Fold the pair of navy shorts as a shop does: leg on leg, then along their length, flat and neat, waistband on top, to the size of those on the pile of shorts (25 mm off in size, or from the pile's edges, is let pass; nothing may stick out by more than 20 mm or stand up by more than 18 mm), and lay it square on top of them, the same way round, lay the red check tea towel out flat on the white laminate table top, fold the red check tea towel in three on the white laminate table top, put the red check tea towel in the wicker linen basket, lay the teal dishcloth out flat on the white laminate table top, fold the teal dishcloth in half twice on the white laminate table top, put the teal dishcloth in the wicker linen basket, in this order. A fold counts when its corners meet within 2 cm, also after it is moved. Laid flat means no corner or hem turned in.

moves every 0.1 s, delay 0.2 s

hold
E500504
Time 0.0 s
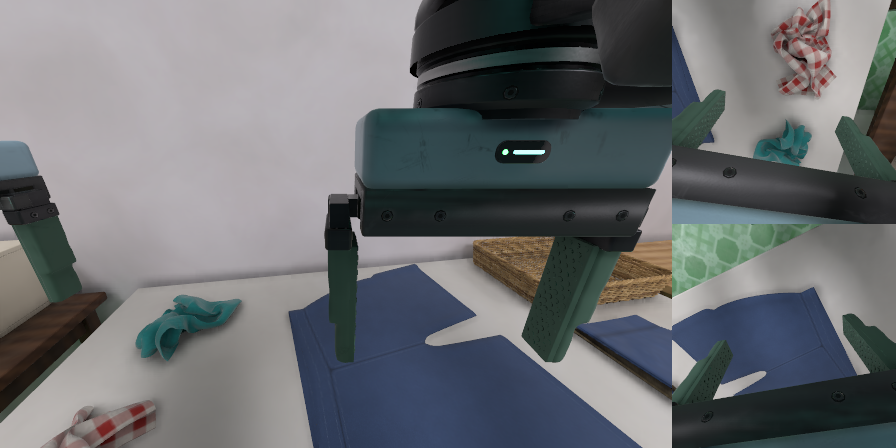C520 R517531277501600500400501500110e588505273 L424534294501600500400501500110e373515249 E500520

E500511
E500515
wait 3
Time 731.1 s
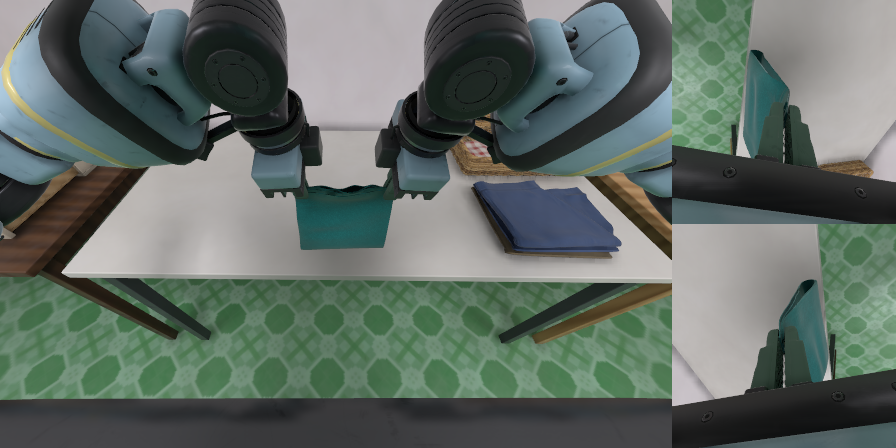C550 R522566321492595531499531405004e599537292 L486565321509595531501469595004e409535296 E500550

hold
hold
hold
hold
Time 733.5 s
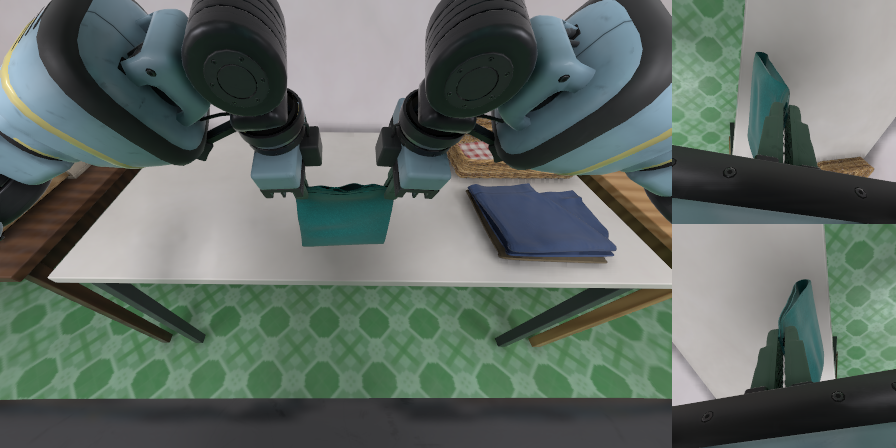C550 R522566321492595531499531405004e599537292 L487565321509595531501469595004e409535296 E500550

B514476500
B515474500
B516472500
B517470499
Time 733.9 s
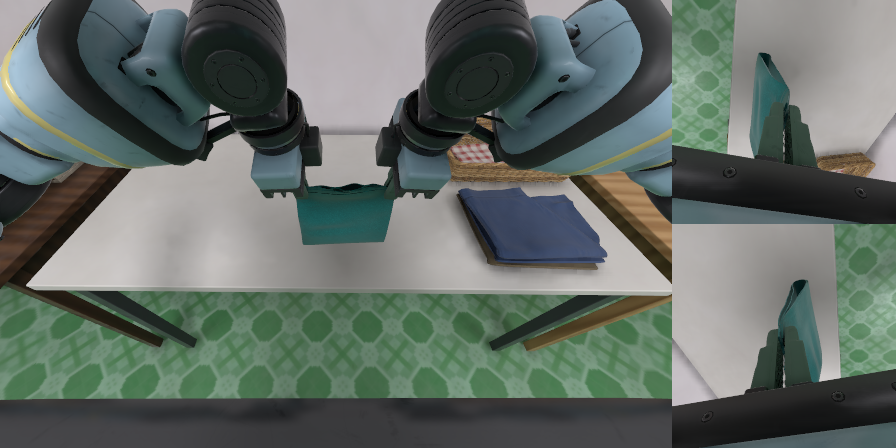C550 R522566321492595531499531405004e599537292 L486565321509595531501469595004e409535296 E500550

B518469499
B519467500
B519466500
B520465500
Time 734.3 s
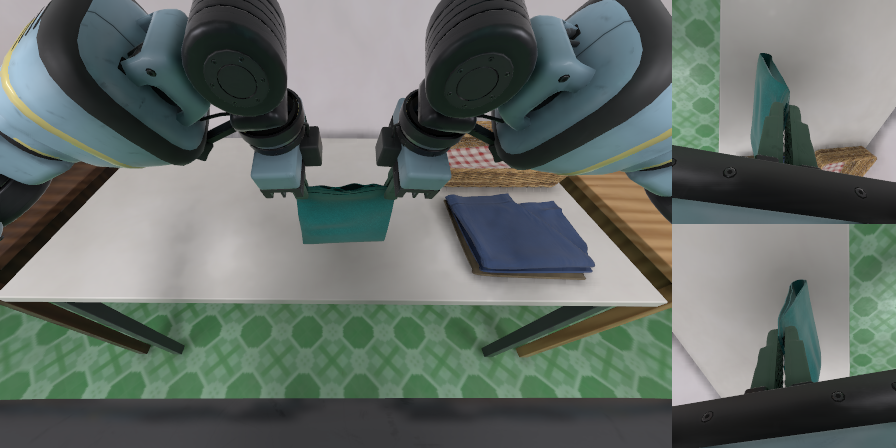C550 R522566321492595531499531405004e599537292 L486565321509595531501469595004e409535296 E500550

B521463499
B522462499
B522461500
B522461500
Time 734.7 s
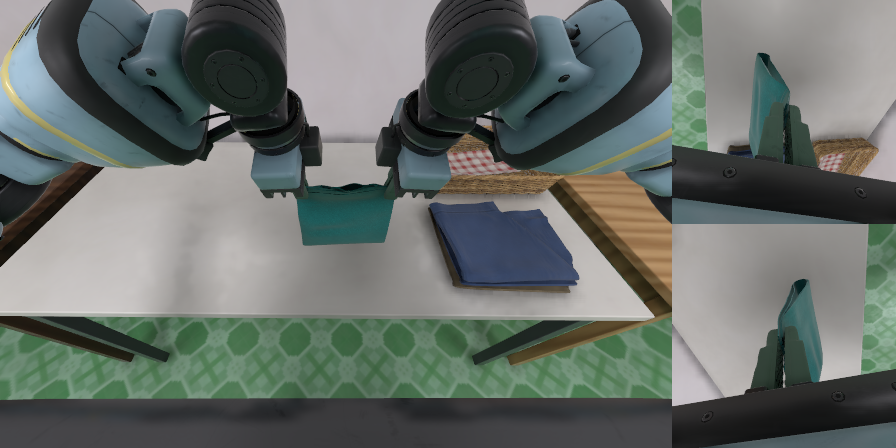C550 R522566321492595531499531405004e599537292 L486565321509595531501469595004e409535296 E500550

B522461500
B523460499
B523460499
B523460499
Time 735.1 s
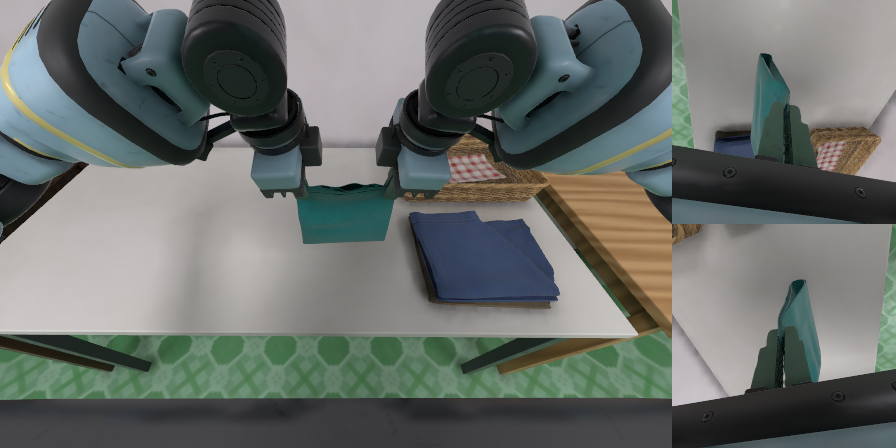C550 R522566321492595531499531405004e599537292 L486565321509595531501469595004e409535296 E500550

B523460500
B523459500
B523460500
B522461499
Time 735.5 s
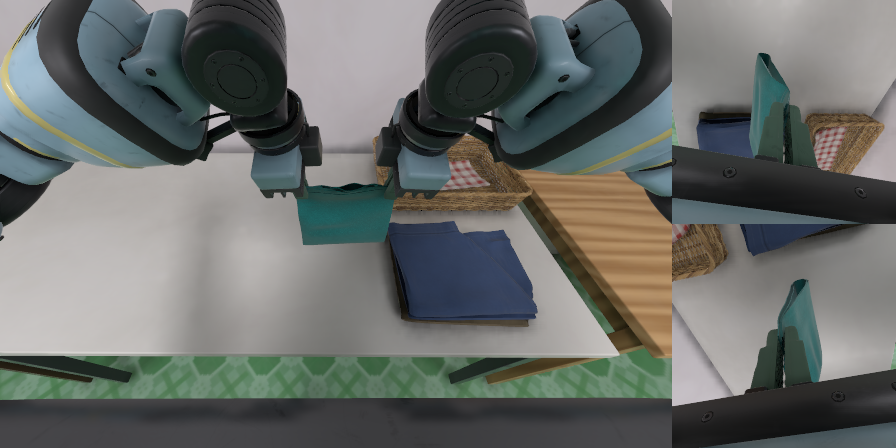C550 R522566321492595531499531405004e601537293 L486565321509595531501469595004e411535297 E500550

B522461499
B522462499
B521463500
B520464500
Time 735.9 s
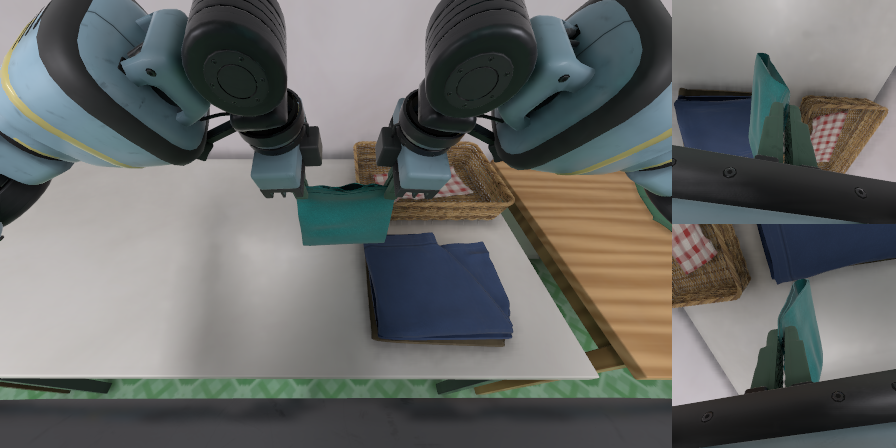C550 R522566321492595531499531405004e599537292 L486565321509595531501469595004e409535296 E500550

B520465500
B519466499
B518468499
B518470500
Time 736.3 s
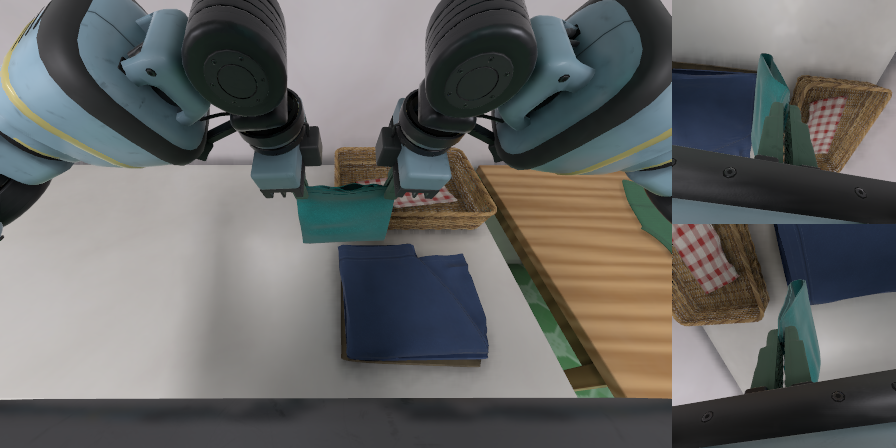C550 R522566321492595531499531405004e599537292 L486565321509595531501469595004e409535296 E500550

B517471500
B515473500
B514474500
B513477500
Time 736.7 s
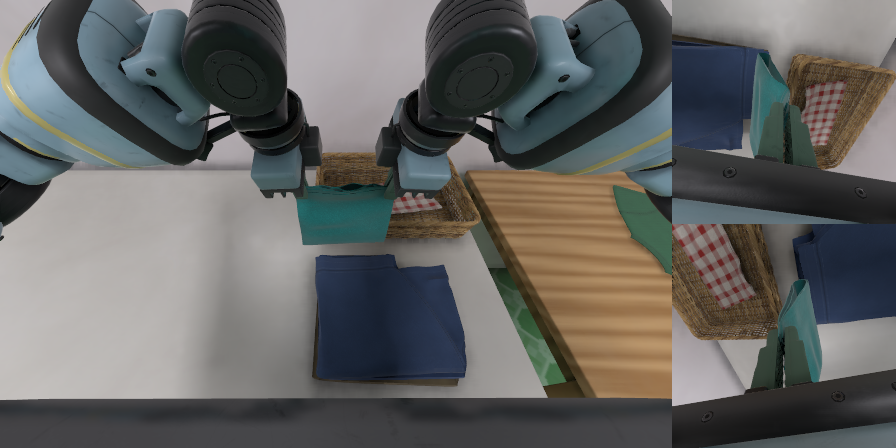C550 R522566321492595531499531405004e599537292 L486565321509595531501469595004e409535296 E500550

B512479499
B511481499
B510483500
B509485500
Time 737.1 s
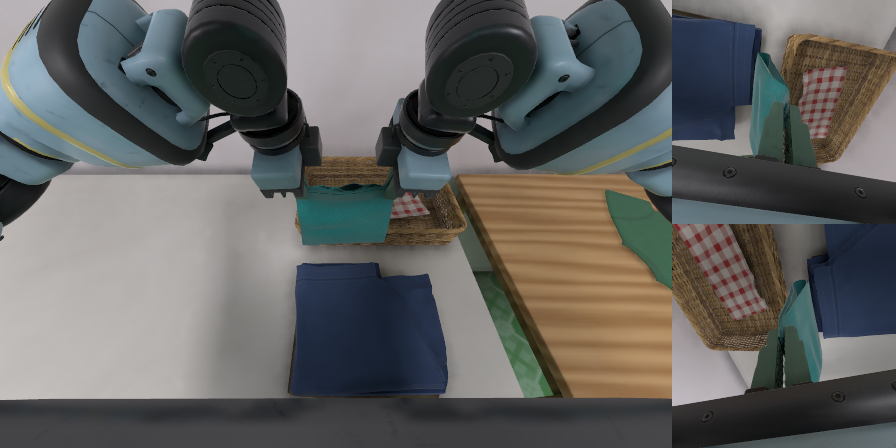C550 R522566321492595531499531405004e599537292 L486565321509595531501469595004e408535296 E500550

B507487500
B506490500
B504493500
B503495500
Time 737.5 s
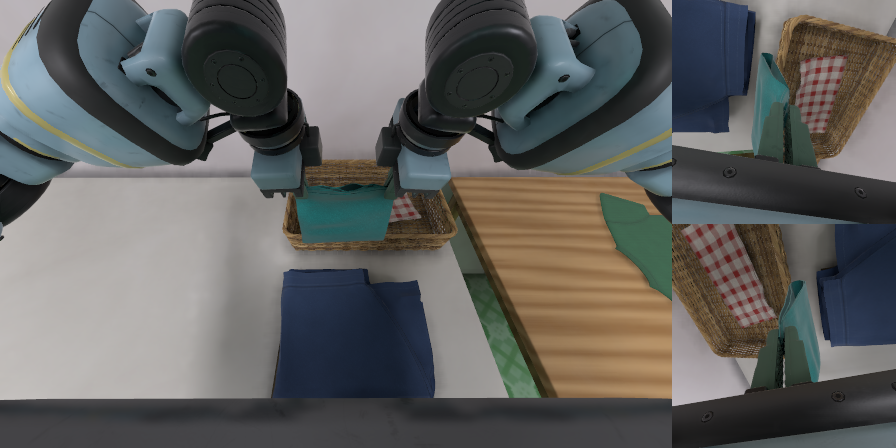C550 R522566321492595531499531405004e599537292 L486565321509595531501469595004e409535296 E500550

hold
hold
hold
hold
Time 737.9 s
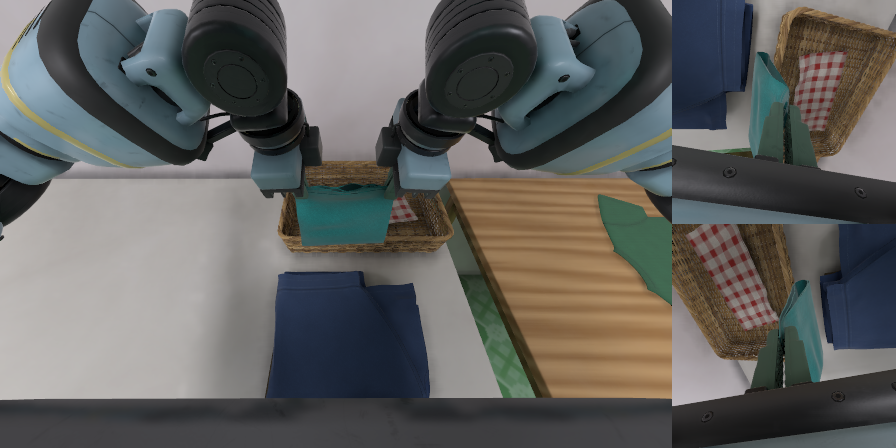C550 R522566321492595531499531405004e599537292 L486565321509595531501469595004e409535296 E500550

hold
hold
hold
hold
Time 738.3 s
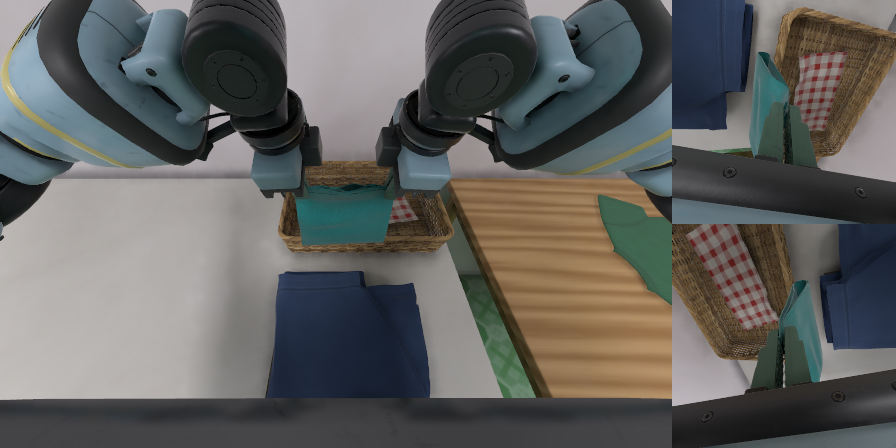C550 R522566321492595531499531405004e599537292 L486565321509595531501469595004e409535296 E500550

hold
hold
R501500506 L501500506
R502501512501500500500 L502500512501500500500
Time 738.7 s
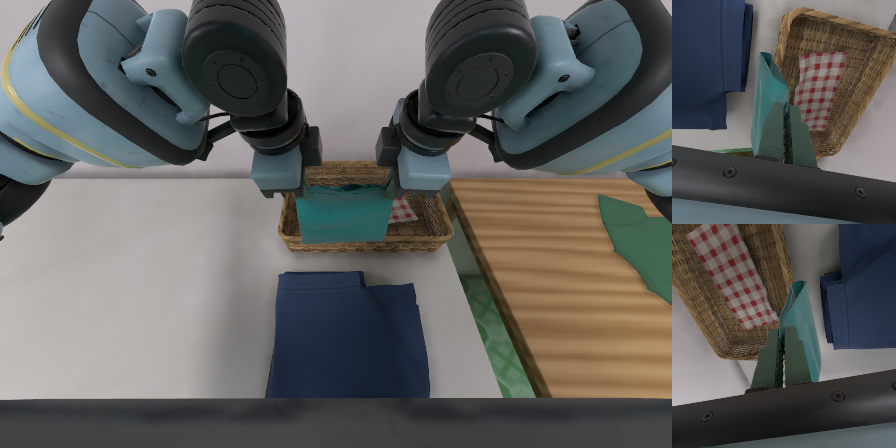C550 R522566321492595531499531405004e599537292 L486565321509595531501469595004e409535296 E500550

R503501519502500500500 L503501518502500500500
R504501524503500500500 L503501523503500500500
R504501527504499500500 L504501526504499500500
R503501527504499500500 L504501526503499500500
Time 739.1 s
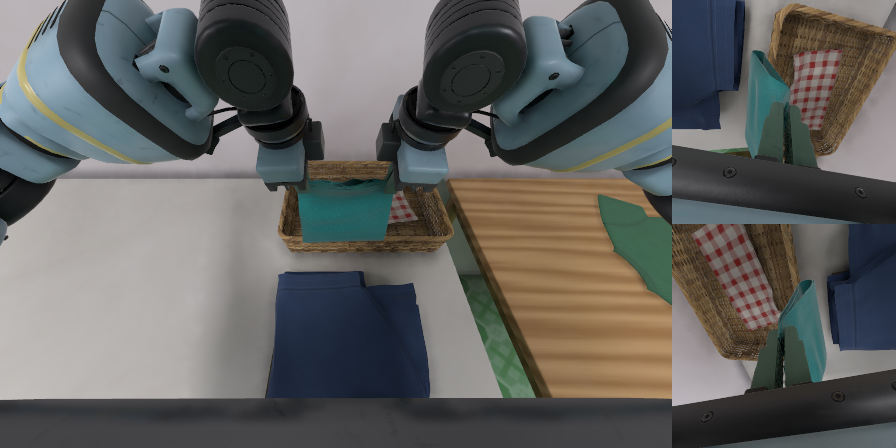C550 R523566324492594532499532405004e599538292 L487565324509594532501468595004e410535297 E500550

R504501526503500500500 L504501526503500500500
R504501526503500500500 L504501527504500500500
R504501526503499500500 L504502526
R504502527503499500500 L504502526503499500500
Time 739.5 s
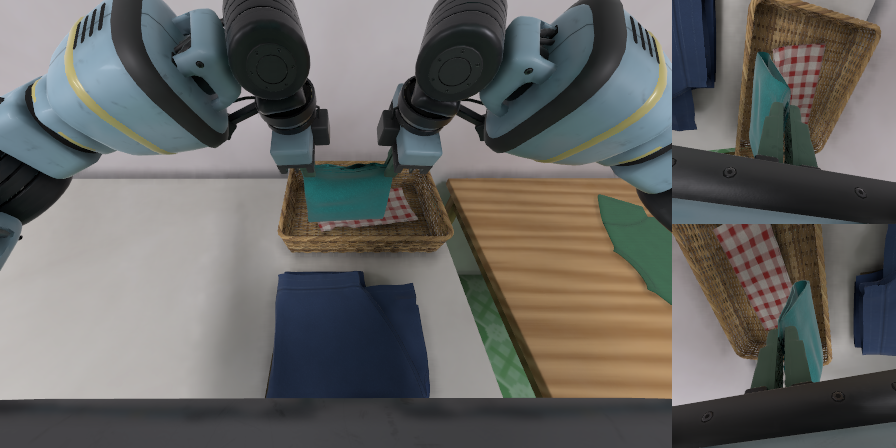C550 R525566335492593537500537407004e598539292 L489565335509593536500464593004e413535298 E500550

R503503527503500500500 L504503526504499500500
R503504526504500500500 L503504525504500500500
R503505525504500500500 L503505525503500500500
R503505526503500501500e496500501 L503505525503500500500e510499503
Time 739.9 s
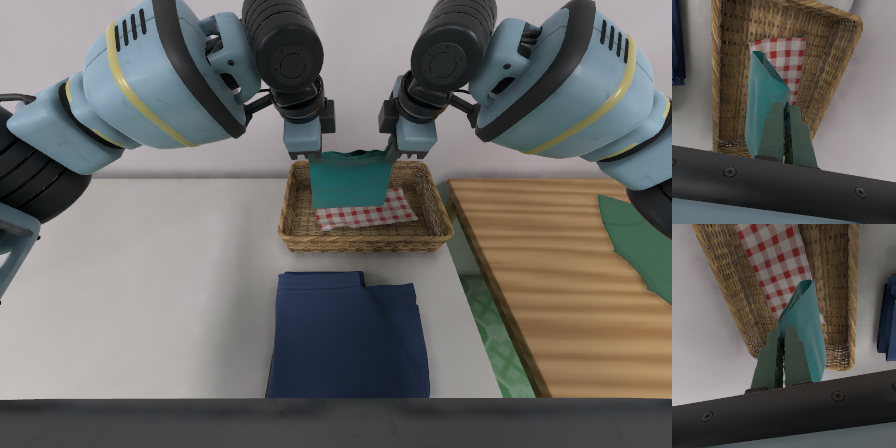C550 R527567349492591541501541409004e597540293 L491567348508591541500459591004e417536299 E500550

R503506526503500501500 L503506526503500500500e510500502
R504507525504500500500 L503507525504500499500e509502502
R503509524503500500500 L503509525504500500500
R502508525503500500500 L503508525503500500500
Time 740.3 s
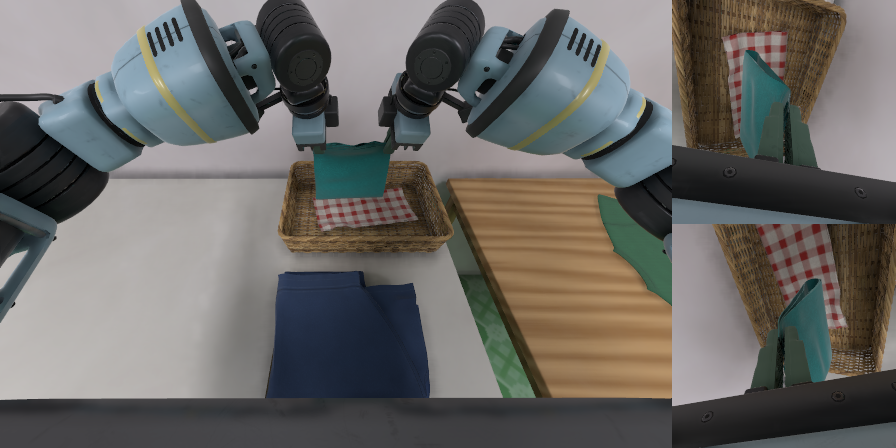C550 R528570360491589545500545411004e595540294 L492569359508589545500455589004e422537300 E500550

R502508525503500500500 L503508525503500500500
R503508525504500500500 L502508525503500500500
R503509525504500500500 L503509524504500500500
R503510525504500500500 L503510524504500500500
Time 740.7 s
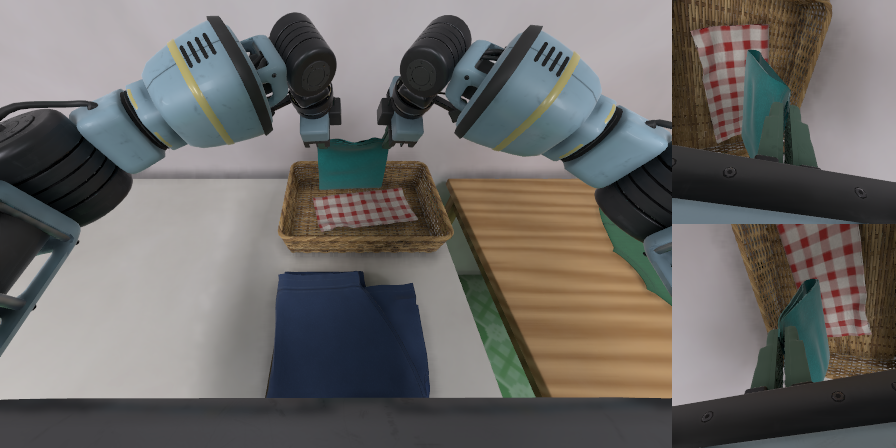C550 R529574371491587549501549413004e591542295 L493573370508587549499451587004e427539301 E500550

R502512523 L502512523503500500500
R501516520 L501515521
R500518519501500500500 L500517519501500500500
R500518517502500500500 L500518517501500500500
